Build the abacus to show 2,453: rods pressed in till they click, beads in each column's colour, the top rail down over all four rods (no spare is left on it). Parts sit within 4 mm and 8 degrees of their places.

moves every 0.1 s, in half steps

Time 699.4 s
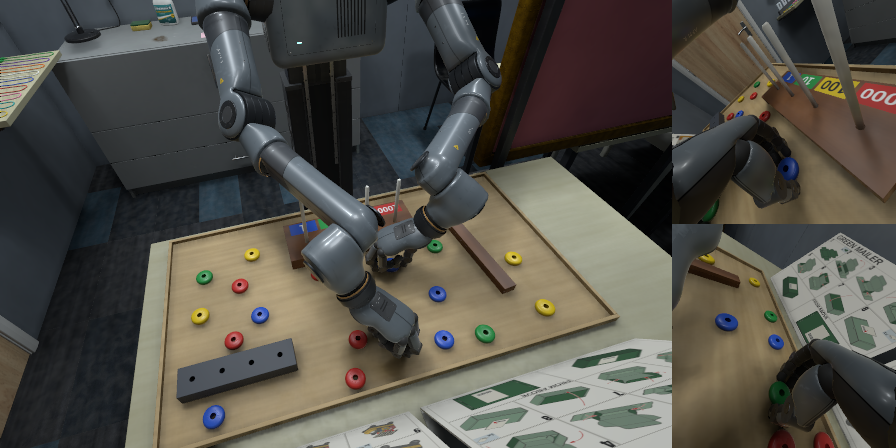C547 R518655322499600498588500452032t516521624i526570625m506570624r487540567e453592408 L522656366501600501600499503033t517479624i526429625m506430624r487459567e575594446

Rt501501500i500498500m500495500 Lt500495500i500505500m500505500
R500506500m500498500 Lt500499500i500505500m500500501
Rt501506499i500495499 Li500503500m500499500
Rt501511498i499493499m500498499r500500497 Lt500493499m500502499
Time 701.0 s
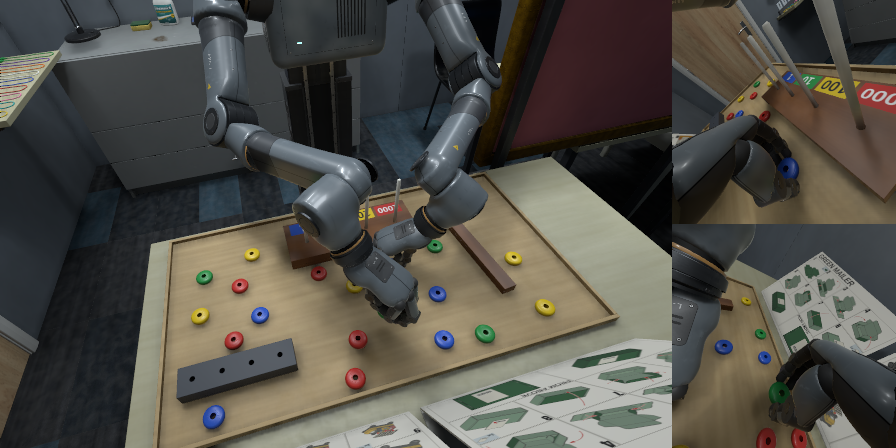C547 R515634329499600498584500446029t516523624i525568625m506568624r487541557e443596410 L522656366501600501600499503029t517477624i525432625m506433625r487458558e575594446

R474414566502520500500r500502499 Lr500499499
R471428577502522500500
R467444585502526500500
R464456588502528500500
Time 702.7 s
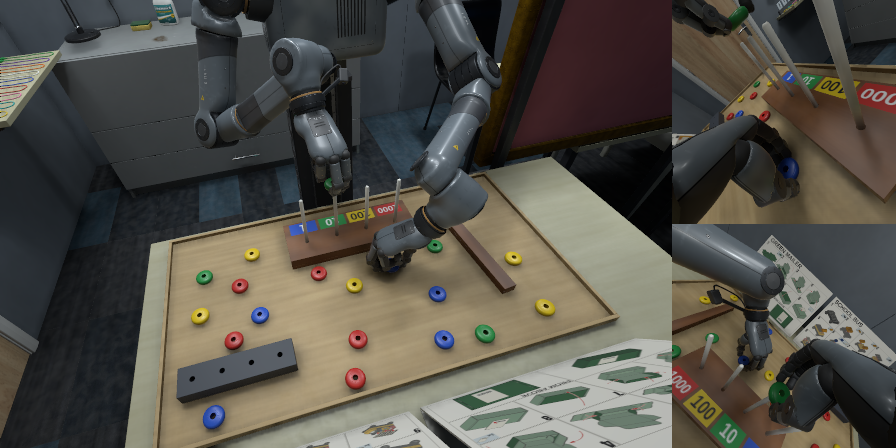C547 R494613384498600501541501409028t516523624i525568625m506568624r486543556e422617443 L522656366501600501600499503029t517477624i525432625m506433625r486458557e575594446

R502508499
R503516497
R501522496
R500528498
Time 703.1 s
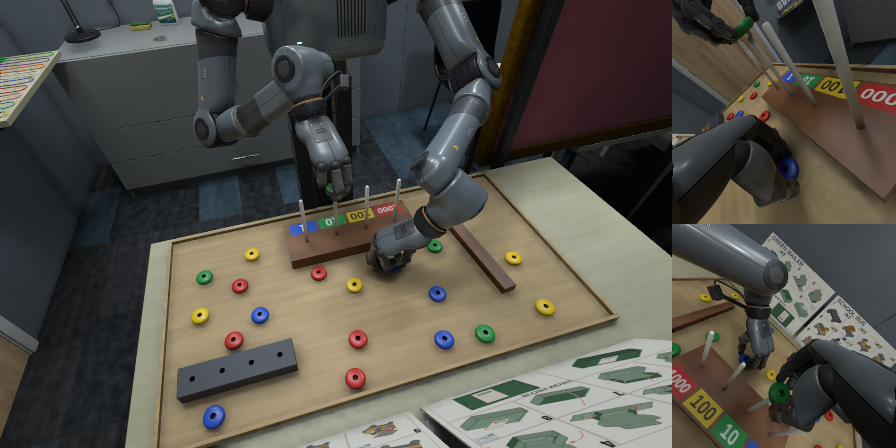C547 R494616383498600501541502409028t516523624i525568625m506568624r486543556e422617445 L522656366501600501600499503029t517477624i525432625m506433625r486458557e575594446

R500538500
R500550500
R502568499
R500582498
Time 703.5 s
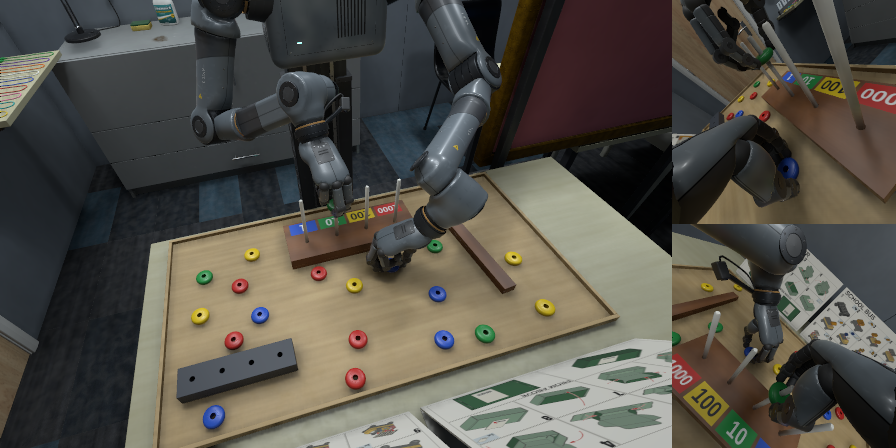C547 R495627383498600501541502409028t516523624i525568625m506568624r486543556e418617450 L522656366501600501600499503029t517477624i525432625m506433625r487458557e575594446

R500576500
R500560500
R500532500
R500510500
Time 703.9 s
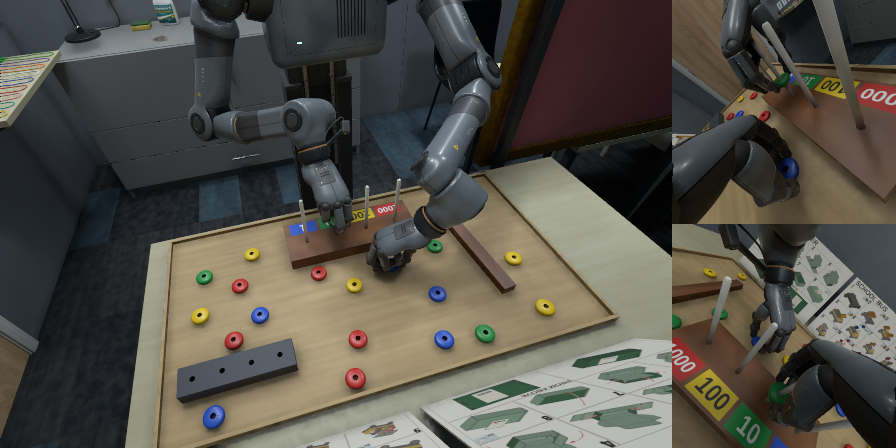C547 R494640383498600501541502409028t516523624i525568625m506568624r486543556e415618455 L522656366501600501600499503029t517477624i525432625m506433625r487458557e575594446

hold
hold
hold
Le488514505
Le475526510
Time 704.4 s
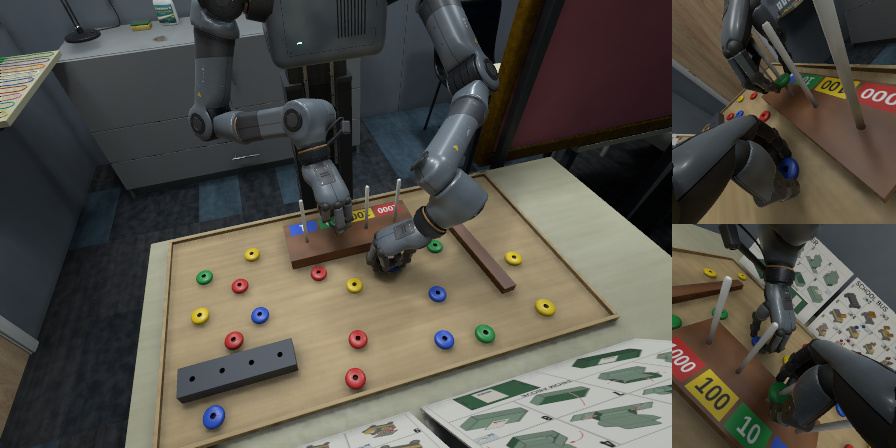C547 R495640383498600501541502409028t516523624i525568625m506568624r486543556e415618455 L522656366501600501600499503029t517477624i525432625m506433625r487458557e574595446

Le466530512
Le464528512
hold
L502506500
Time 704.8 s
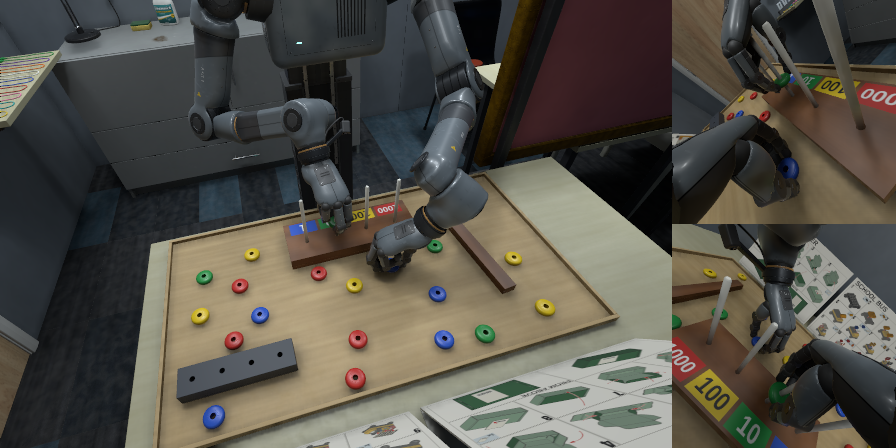C547 R494640383498600501541502409028t516523624i525568625m506568624r486543556e415618455 L522656366501600501600499503029t516477624i525432625m506433625r486458557e568600448

Lt502486497r500499499
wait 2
Rt501507499i500495499m500497499 L502488500
R500496498t500501500i500499500m500499500 L500468500
R500486500t500499500i500501500m500501500 L496442501500496500500
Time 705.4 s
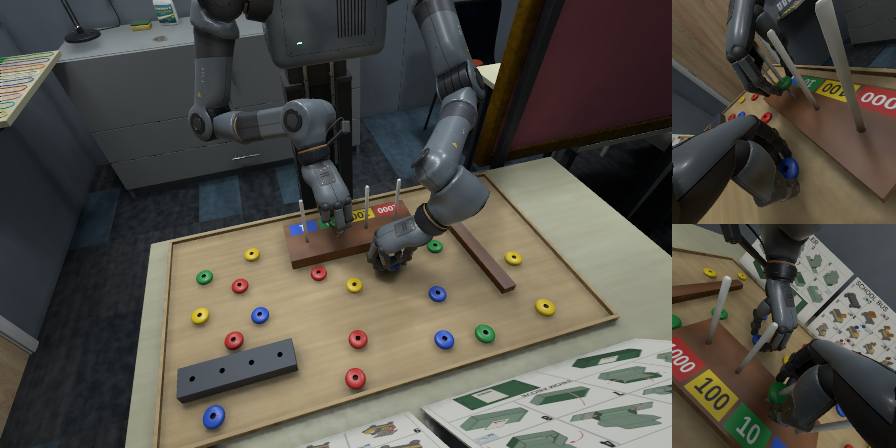C547 R495639383498600501541502409030t516522624i525568625m506568624r486543556e415618455 L522653366500600501600499503029t517477624i525432625m506433625r486457556e569600448

R496472501500502500500t500499500i500502500m500502500e497498489 L491424504500492500500
R483448496500506500500t500498500i500503500m500503500 L482412506500486500500
R466430489500510500500t500498500i500503500m500503500 L473410508500482500500
R439434481500518500500t500493500i501510499m500508500r500499503 L465418510500476500500e498508508
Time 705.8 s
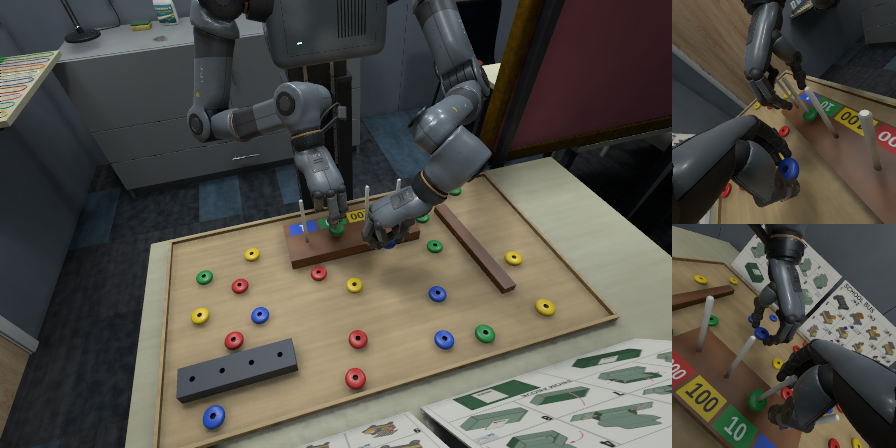C547 R491629382498600501537501407035t516520624i526571625m506571624r486543556e415617452 L519635367501600501599499513029t517477624i525432625m506433625r486457556e572599449

R416448475500524500500t501494500m500508500r500499505 L458430512500470500500e489514510
R402468472500528500500t501496500i501506499r500500506 L453442515500466502500
R399484469500530500500t501499500r500499505 L449450516500464502500
R397496468500530502500r500499505 L447460516500462500500
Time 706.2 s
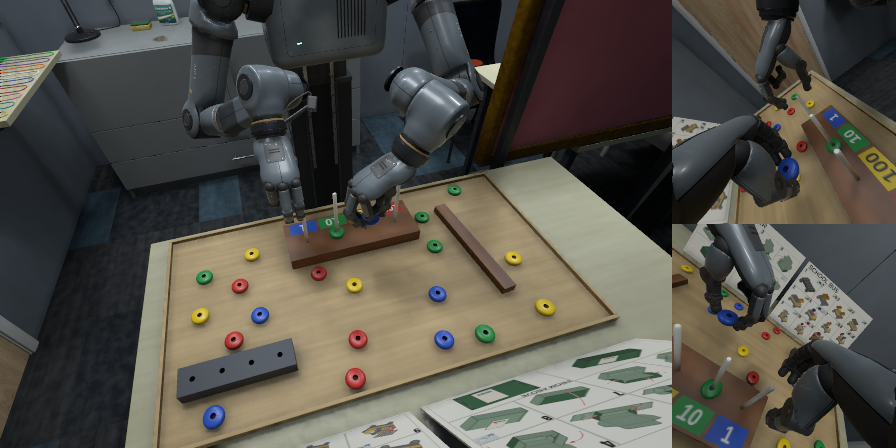C547 R471621376499600501518501402048t517514624i526579624m506578625r487542562e411616455 L509621370500600500593500537029t517477624i525432625m506433625r486457556e570603452

R397504466500532502500 L447470516500462500500
R397512466500532502500r500499503 L444476517500462500500
R399518469500530502500 L444480517500460500500
R400526469498530501500 L444484517500460500500e484504498
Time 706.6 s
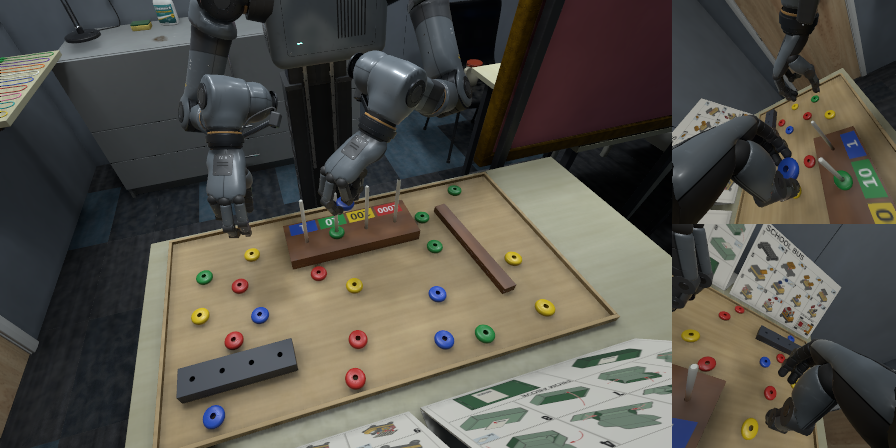C547 R448623369499600501494501400048t517514624i526579624m506578625r487540566e406615461 L497615374501600500578499563029t517477624i525432625m506433625r486457556e564606453

R402538470498530500500 L444488517500460502500e490496491
R408554471500528500500 L447492516500460502500e491490485
R418570474500524502500 L445496515502460500500e493484478
R437588478500520502500 L447498516500462500500e490480473
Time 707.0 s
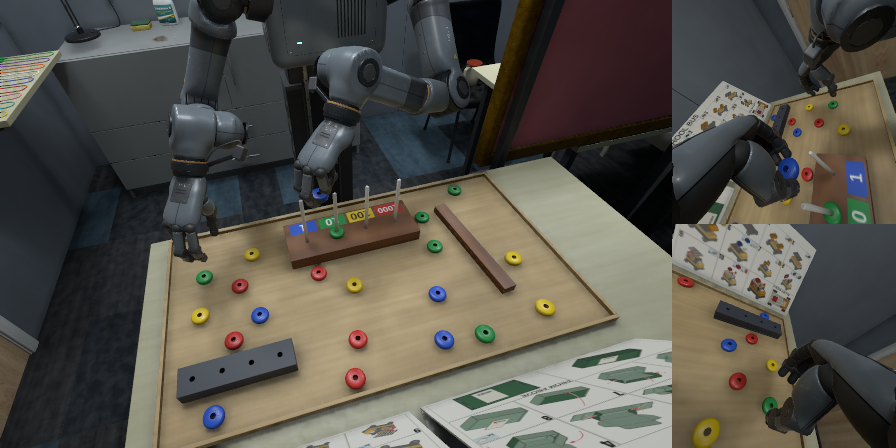C547 R430632363500600501476501403048t517515624i526579624m506579625r487540566e404614466 L486613377500600500558500581029t517477624i525432625m506433625r486457556e562604449

R456596485500514502500 L453500513500466500500e485484476
R477580492 L467500510500476502500e488486481
R494554499498502500500 L480500507500486502500e493490486
R502526500 L493500504e498494493
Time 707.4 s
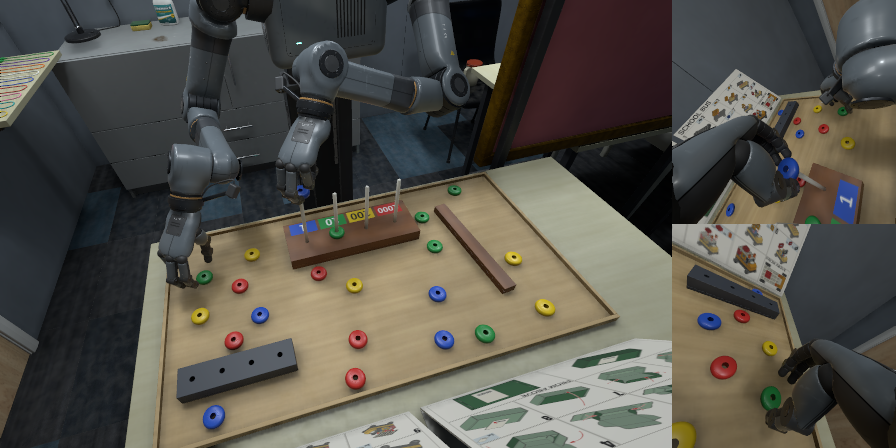C547 R421651360499600501468501405048t517515624i526579624m506579625r487540566e406615469 L477613380500600500538500592029t517477624i525432625m506433625r486457556e559601445

R502508500 L500500502500498500500e499498498
hold
hold
R501508502t500503500i500497500m500497500 L498506500e505496497
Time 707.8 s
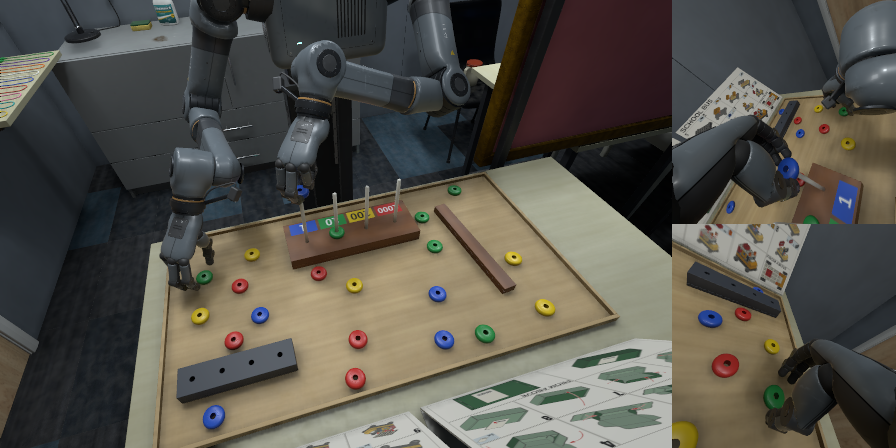C547 R421652360499600501467501405048t517515624i526579624m506579625r487540566e406615470 L477613380500600500537500593029t517477624i525432625m506433625r486457556e559600445

R503518503500500502500t500505500i500495500m500495500 L499514498e510492494
R503518503t500505500 L500522498e508498500
R502514500t500505500i500496500m500495500 L500528500e504504507
R500508500t500505500i500496500m500495500 L500538500
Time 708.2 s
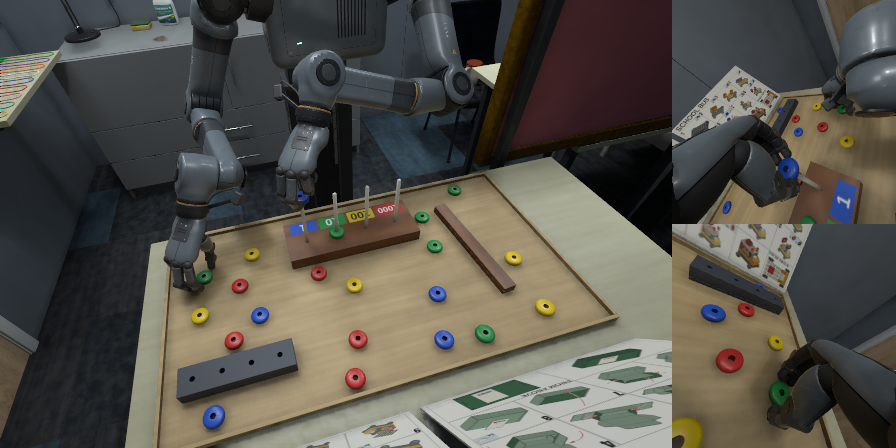C547 R422656361498600501467500405038t517519624i526574624m506573625r487540566e407615471 L477618380500600500537500593029t517477624i525432625m506433625r486457556e561600445

Rt500505500i500496500m500495500 L500548500
Ri500496500m500495500 L500568500
Rt500506499i500496500m500495500 L500582500
Rt500502499i500496500m500499500 L500574498
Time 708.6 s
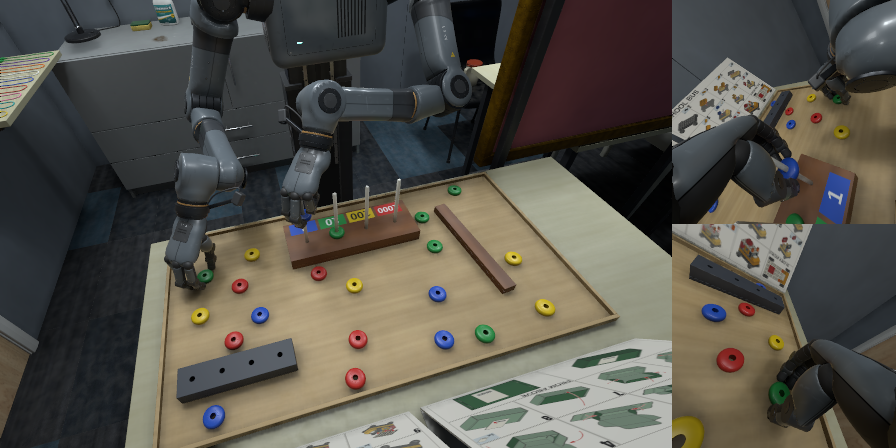C547 R422655361499600501467500405032t517520624i526569624m506568625r487540566e407615471 L477632380500600500537500593029t517477624i525432625m506433625r486457556e562603449

Ri500496500m500501500 L500558500
Rt500505499i500499500m500498499 L500532500
Rt500510499i500499500m500495499r500500499 L500510500
Rt501514498i500497499m500493498r500500497
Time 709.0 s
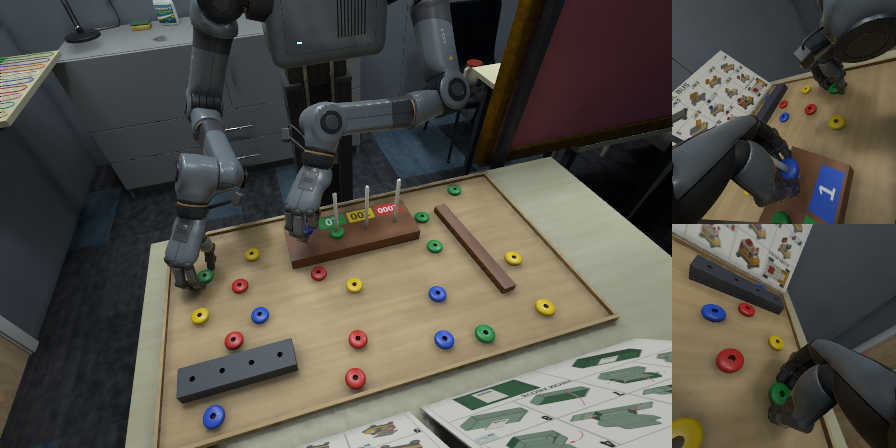C547 R422656361499600500467500405031t517521624i525568625m506568625r487540566e407615471 L477640380500600500537500593028t517477624i525432625m506433625r486457556e562605452

R500502500500500500500t501514497i500496499
Rt501514497i500494499m500493498r500500497
Rr500500497
hold
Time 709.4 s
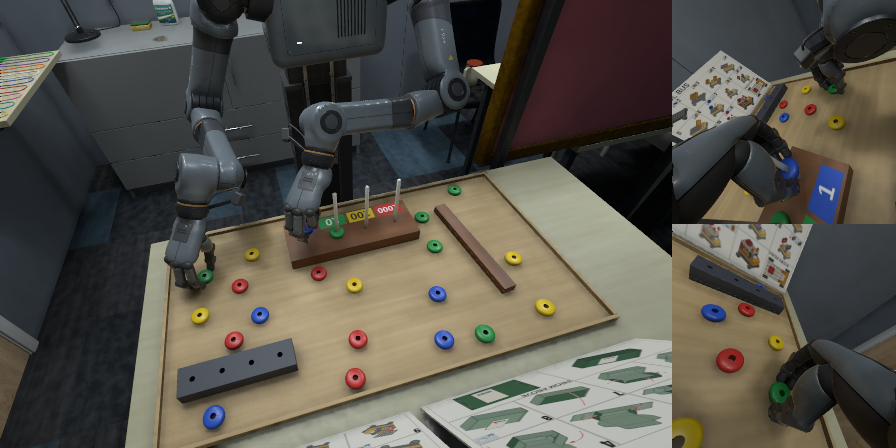C547 R422656361499600500467500405029t517522624i525568625m506567625r487540562e407615471 L477640380500600500537500593028t517477624i525432625m506433625r486457556e562605452

Rr500500497 Le485514511
Le468530529
Rr500500497 Le457534539
Le455530538
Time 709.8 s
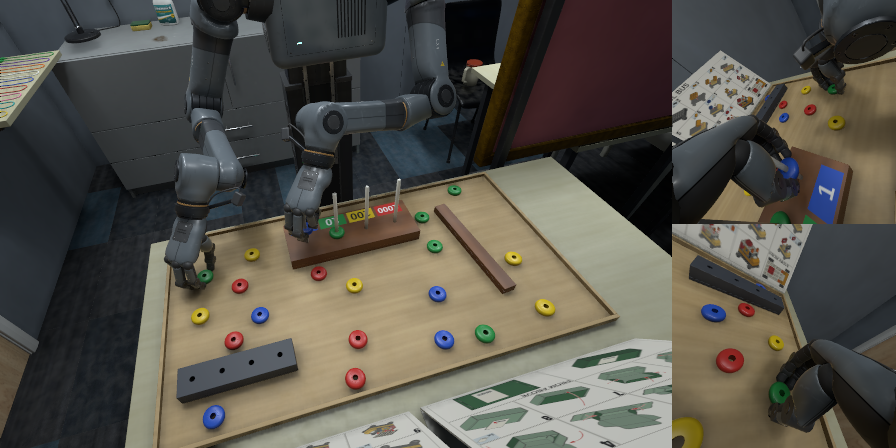C547 R422655361499600500467500405029t517522624i525568625m506567625r487540559e407616471 L476639380500600500537500593028t517477624i525432625m506433625r486457556e556610457

L500502498e469520525
Rr500501499 Le487508509
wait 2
Rr500501499
Lt502488498i500506499m500505499
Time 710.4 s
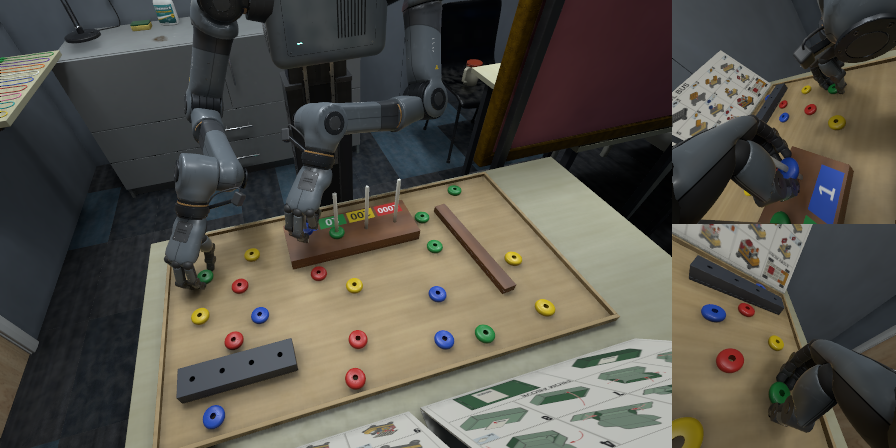C547 R422655361499600500467500405029t517522624i525568625m506567625r487541557e407616471 L476640380500600500537500593028t517477624i525432625m506433625r486457556e552613460

R500490500 L500498500t501495499i500502499m500502499
R500472500 L500496500t500501500i500499500m500499500e511492490
R506444501500498500500 L500488500i500499500e520484478
R513424505500496500500 L502474500t500502500i500498500m500498500e524478471
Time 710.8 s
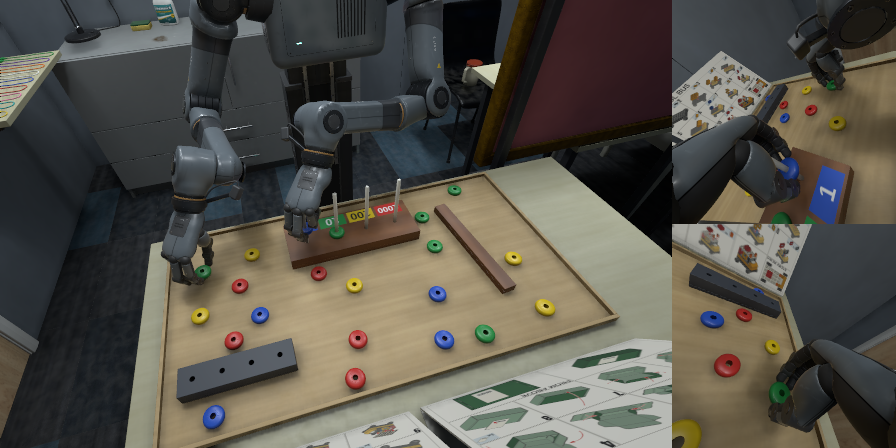C547 R422649361499600500468500405029t517522624i525568625m506567625r487542557e406615470 L476638379500600500537500593032t517479624i526430625m506431625r486457556e554611458

R525412508500492500500 L509444498t500502500i500498500m500498500e534464455
R536408511500488500500 L515412491502498500500t500504500i500496500m500495500e539452442
R550412516500486500500 L535402482502496500500t500507500i501492500m500491500r500501504e532456452
R563422520500482500500 L559404471500494500500t500505500r500503506e521474474
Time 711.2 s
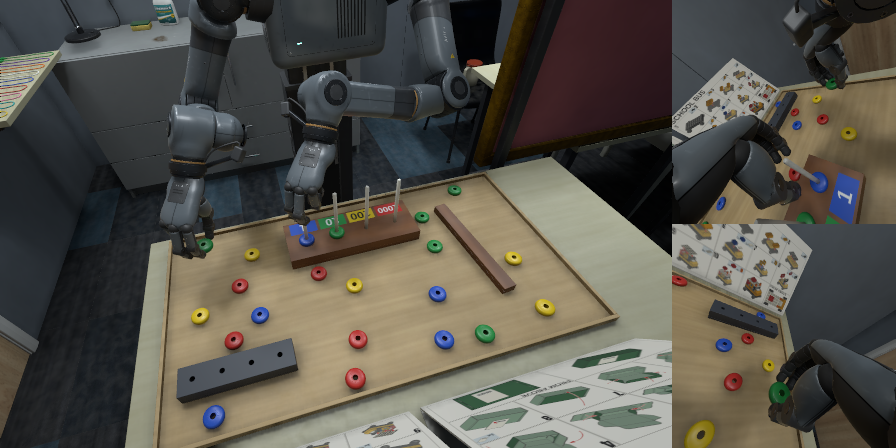C547 R430630363499600500476499403029t517522624i525568625m506567625r487542557e404615465 L481622377500600500536500593040t517483624i526426625m506426625r486457557e562603448

R572436524502478500500e499496469 L584426461500492498500r500501506e520486493
R576448525502476500500 L602454453502490499500r500501505e533488500
R581458524500476500500 L612480447500488500500r500501505e544486505
R586468525500476498500 L615498444500488500500
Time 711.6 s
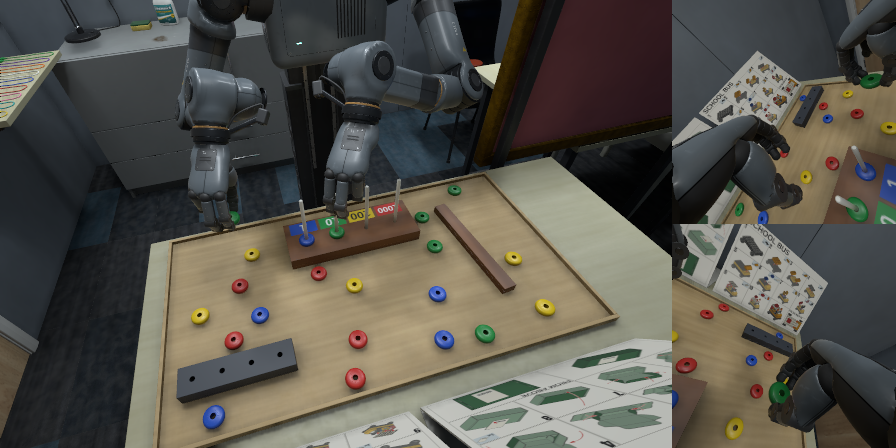C547 R444619368498600500490500400029t517522624i525568625m506567625r487542557e405614459 L498611369500600501530499595048t517485624i526421625m506421625r487459563e569600448

R588476528500474498500 L612514445500488498500
R586480527500472500500 L612526447500488498500t500499500
R586486527500474500500 L607544450500488500500
R588490528500474498500 L598560452498488500500
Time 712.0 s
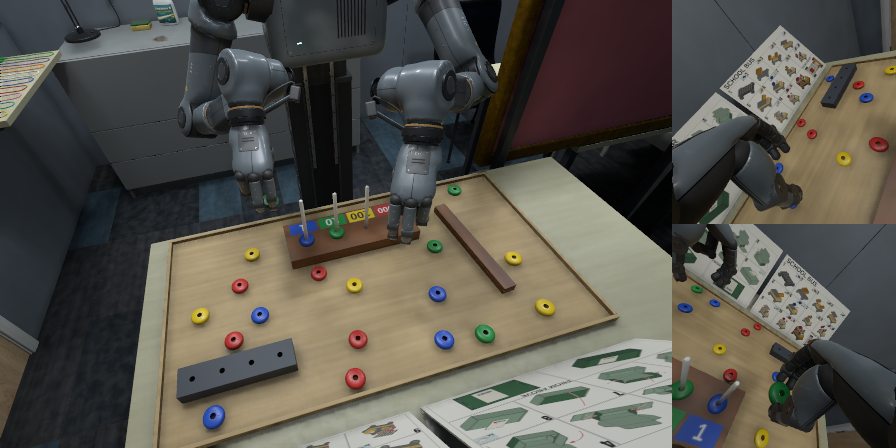C547 R466614375498600499513499401029t517522624i525568625m506567625r487542557e410615452 L526617356500600502520498598047t517485624i526421625m506421625r487460566e577598451

R588494528500474498500 L586580459499490498500
R588496528500474498500 L572598468500492498500
R582498526500474500500 L549610477
R576500525500476500500 L528614486498498500500
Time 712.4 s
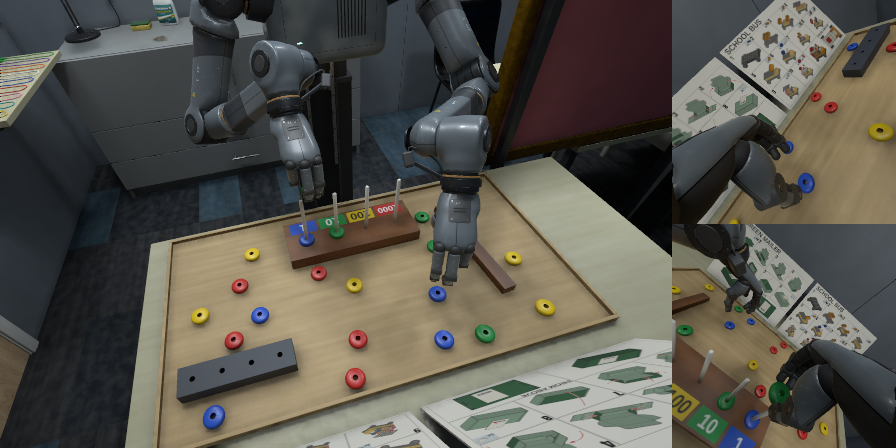C547 R485613381498600499532499405029t517522624i525568625m506567625r487542557e416616446 L542637348501600502514498599047t517485624i526421625m506421625r487460566e578600454

R557500518500482498500 L514594495
R536500511500488498500 L504564499
R517500506 L498532500
L496510501
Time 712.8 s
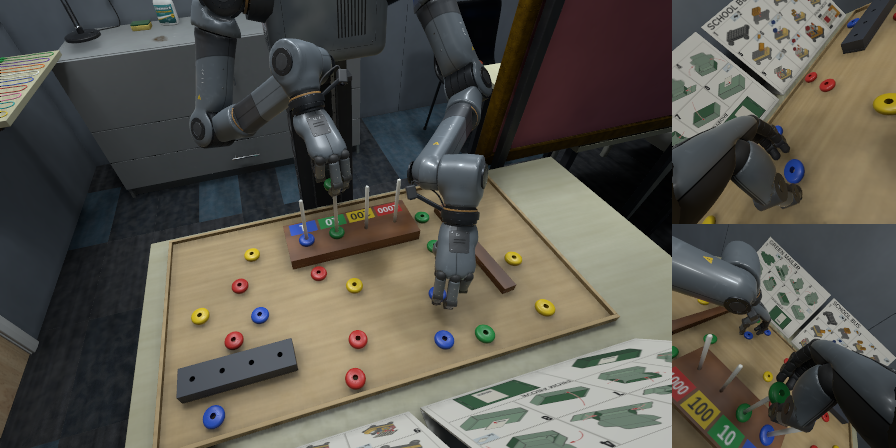C547 R494613384499600499541499409029t517522624i525568625m506567625r487542557e420616443 L544652347501600502514498599047t517485624i526421625m506421625r487460566e576603456

hold
R500500500t502513498m500493497r500501500
L500500500t500498500i500502500m500502500
R502506500 L500508498t500495500i500505500m500505500
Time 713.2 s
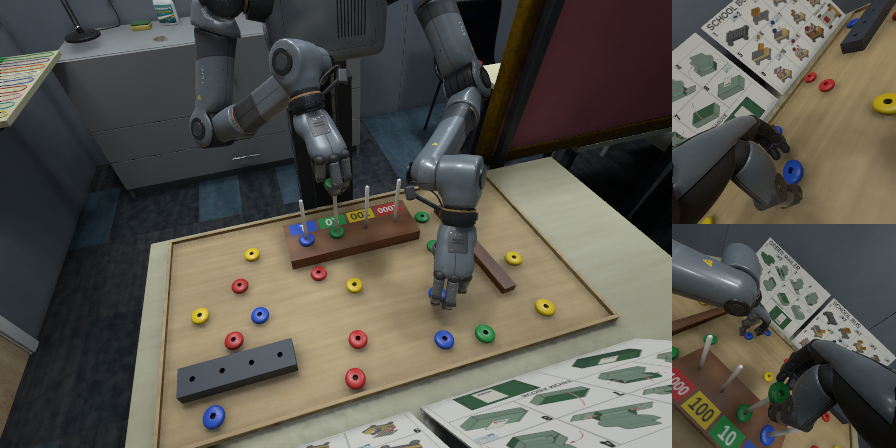C547 R494613384499600499541499409029t517522624i525568625m506567625r486543557e420616443 L544652347501600501514499599047t517485624i526421625m506421625r487460566e576603456

R502514499 L499516496498500501500m500505500
R500520498 L499518498t500495500i500505500m500505500
R500526500 L500518500t500495500i500505500m500505500
R500534502 L500510500t500495500i500505500m500505500
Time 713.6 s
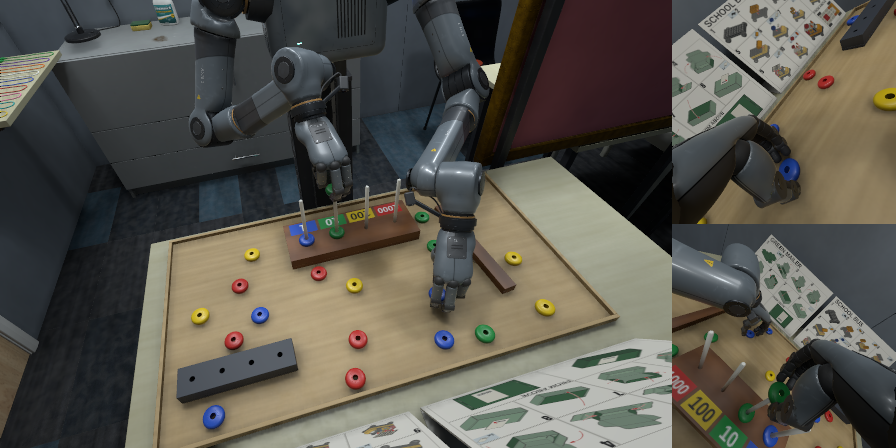C547 R494617383499600499541499409029t518522624i525568625m506567624r486543557e419616445 L543656347500600500514500599035t517479624i526428625m506428625r487460566e575604457

R500544500e479500519 Lt500495500i500505500m500505500
R500564498 Lt500494500i500505500m500505500
R500582500 L500502500t500497499i500501500m500501499
R500578500 Lt500492498i500502499m500502499r500500499
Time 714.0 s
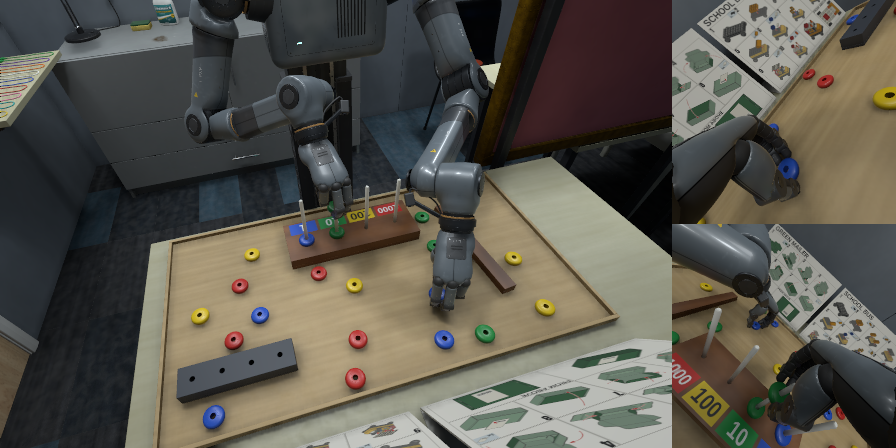C547 R494628383499600499541500409029t518522624i525568625m506567624r486543557e414616451 L543656347500600500514500599030t517478625i526431625m506431625r487460566e575604456

R500562500 Lt501487497i500504499m500504498r500500497
R500538500 Lt501486497i500505499m500506498
R500514500 Li500506499r500500497
Rt500513497i500494498 Lr500500497
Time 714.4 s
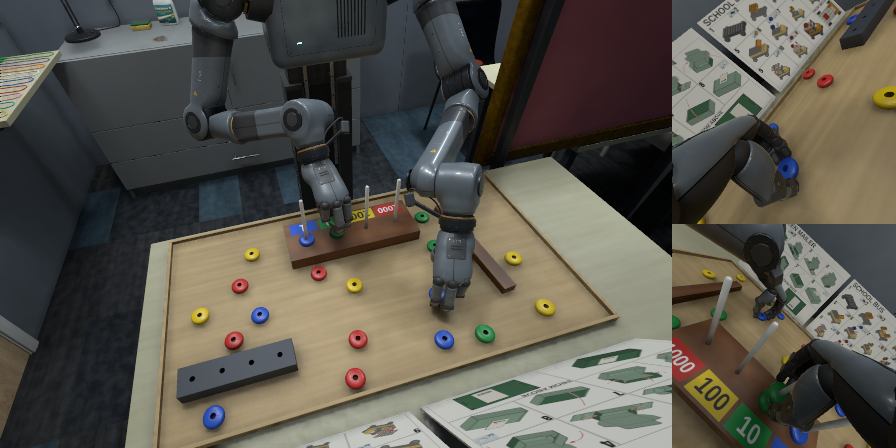C547 R494640383499600499541499409029t518522624i525568625m506567624r486543557e413617454 L543656347500600500514500599029t517476624i526431625m506431625r487460563e575604457

hold
Lm500506498r500500497
hold
Lr500500497
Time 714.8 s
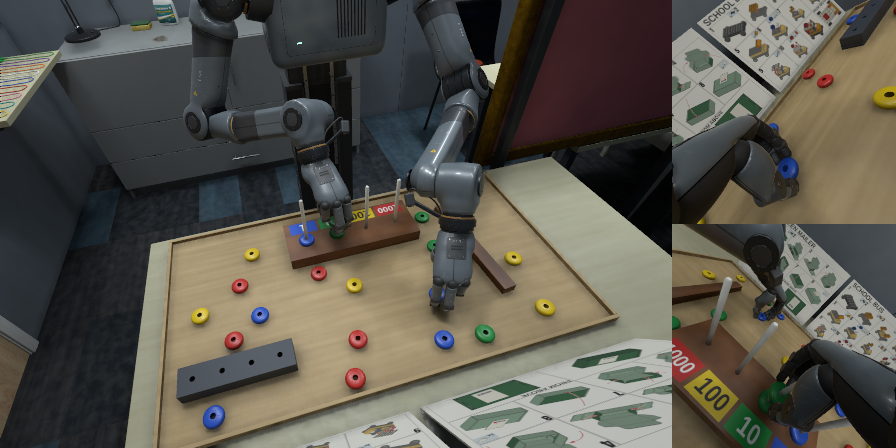C547 R494640383499600499541499409029t517522624i525568624m506567624r486543557e413617454 L543656347500600500514500599029t517476624i526431625m506431624r487460560e575604457

Le491506502
Le474516506
L500502500t502487497r500499499e461524509
Le466520506
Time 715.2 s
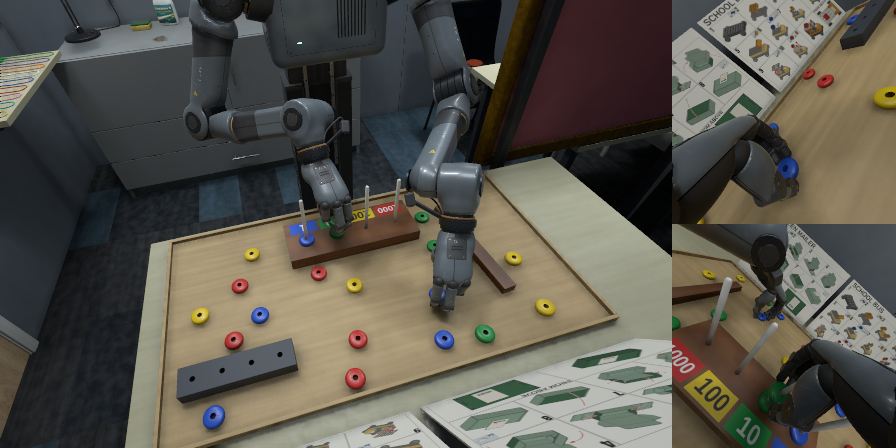C547 R494640384499600499541499409029t517522624i525568624m506567624r486543557e413617454 L543656347500600500514500599029t516476624i526431625m506431624r487459558e570607458

hold
Li499507498r500499499
L502502500500498500500
hold
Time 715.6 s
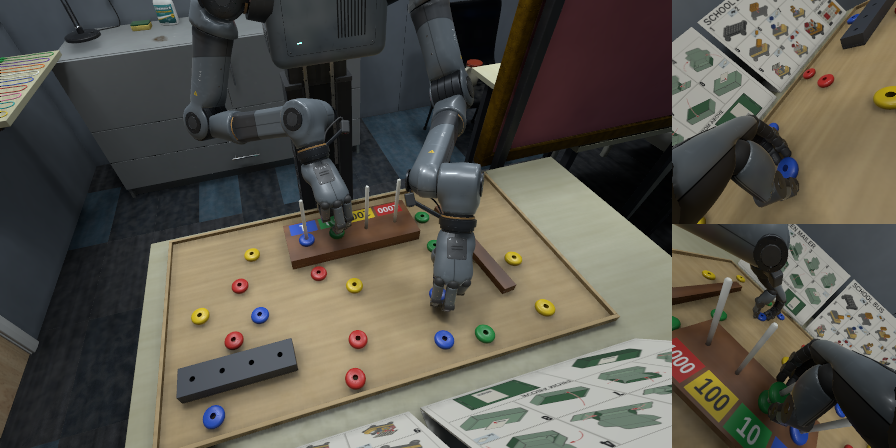C547 R494639383499600499541499409029t517522624i525568624m506567624r486543557e413617454 L543656347500600500513500599028t517476623i526431624m506431624r487458557e568608458

L500502500
Rt500508499i500496499m500496499 L500498500
Rt500502500i500499500m500499500 L500486500
R500494500t500499500i500501500m500501500 L498468500
R500482500t500499500i500502500m500502500 L496454501
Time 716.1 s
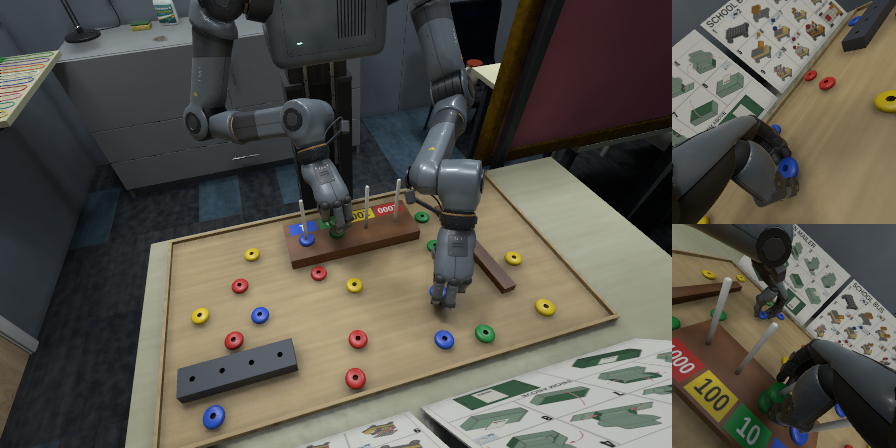C547 R494639383499600499541499409031t517521624i525568624m506568625r486543557e413617454 L543653347500600500513500599029t517476624i526431624m506431624r487458557e568608458

R496464499t500498500i500502500m500502500 L490442506500502500500
R487432493500504500500t500498500i500503500m500502500 L481430510
R475408484500508500500t500494500i501507500m500508500r500499502 L472422514500504500500
R454406470500514500500i501508500m500509500r500498506 L461422517500504500500
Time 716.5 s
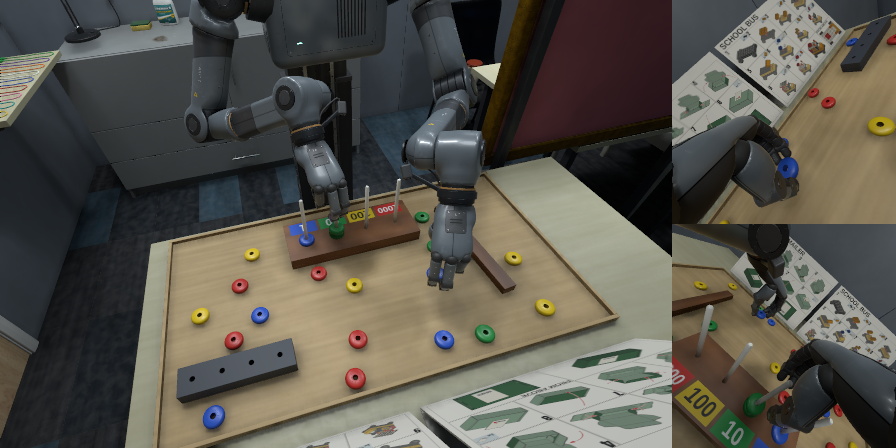C547 R492625382499600499538499408037t517518624i526572624m506571625r486543557e415616450 L539638349500600500515500599029t517476624i526431624m506431624r487458557e570607457

R434420457502520500500t500497500r500497507 L451428523502504500500
R421444445502524500500r500498506e493488471 L441438529502506500500
R412468439500528500500r500500504e484486482 L435446531500508498500
R408486438500530502500r500500503 L430454532500508498500
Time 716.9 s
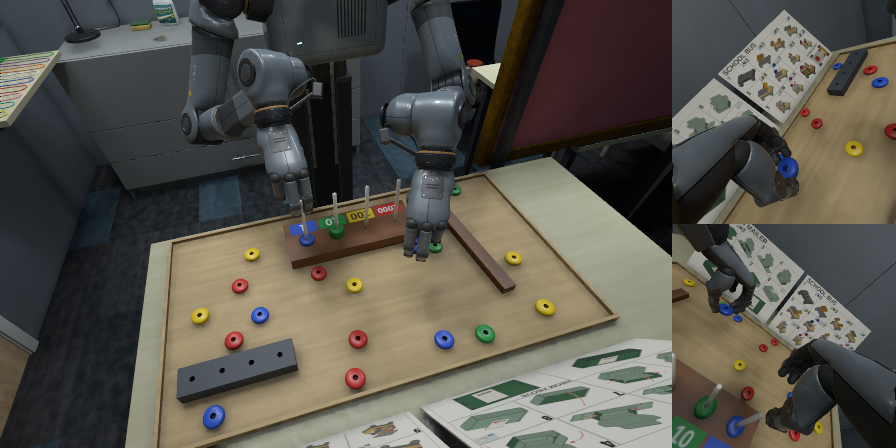C547 R475612370500600499521500402047t517515624i526578624m506578625r487540564e414614444 L527624355500600500519500598029t517476624i526431624m506431624r487458557e567606456

R406498438501530502500 L427462536500508500500
R407506436500530500500 L425470537502508500500
R409514436500528500500 L423474537502508500500e491494485
R408524438500528502500 L421480536500508500500e498490483
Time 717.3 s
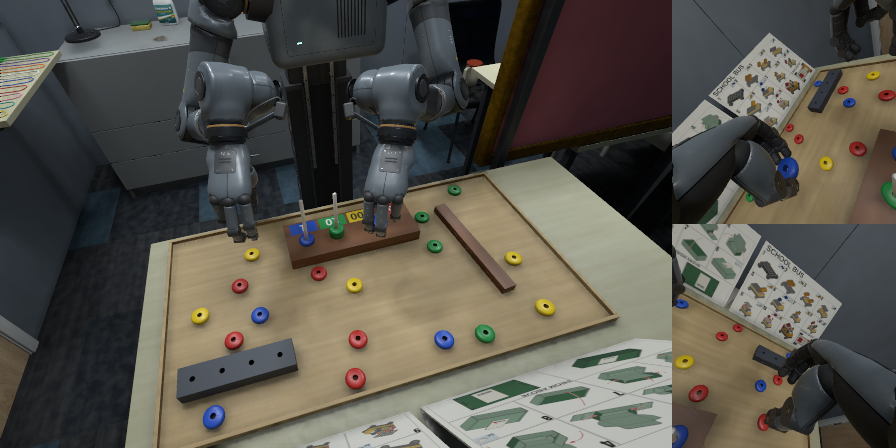C547 R455613357500600501499501400047t517515624i526578624m506578625r487540566e411613443 L511617363501600500525500597029t517476624i526431624m506431624r487458557e564606454

R410534439500528502500 L423484539500508500500e494490484
R415546442500528502500 L421486538502508500500e495486480
R421562445500526502500 L421490538502508500500e493484478
R430580452500522502500 L423494537500508500500e496482476
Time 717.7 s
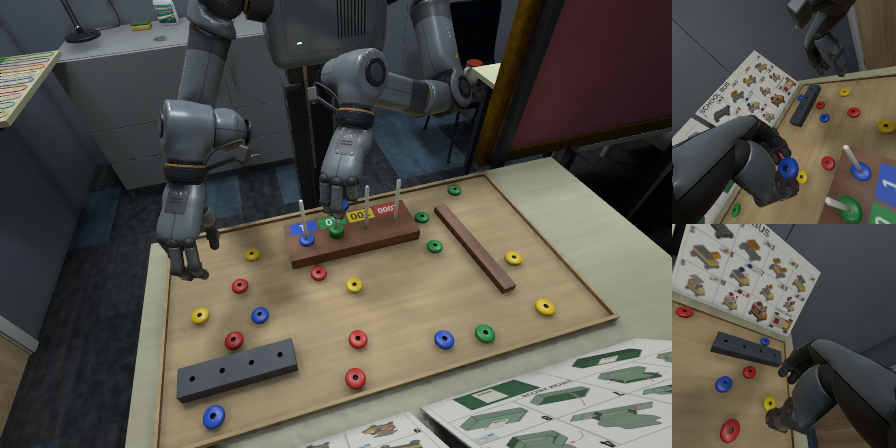C547 R436623344499600502478501402047t517515624i526578624m506578625r487540566e408611443 L494614371501600500531499595029t517476624i526431624m506431624r487458557e562604450

R442596461498518501500 L427496536500508500500e494482476
R460608472498514500500 L434498533501508502500e497476472
R476608482498508500500 L443498529501508502500e503470470
R490582491498504501500 L462498520e504474476
